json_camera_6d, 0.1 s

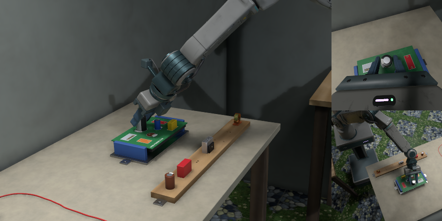R -71 24 1176, -46 58 67, 66 -28 69, 38. Camera 490, -4 -94 -34
{"arm": {"position": [-0.071, 0.024, 1.176], "rotation": [-0.592, -0.763, 0.261, 0.664, -0.277, 0.694], "gripper": 0.038}}

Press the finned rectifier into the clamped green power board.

{"arm": {"position": [-0.071, 0.010, 1.170], "rotation": [-0.605, -0.757, 0.248, 0.645, -0.283, 0.710], "gripper": 0.038}}
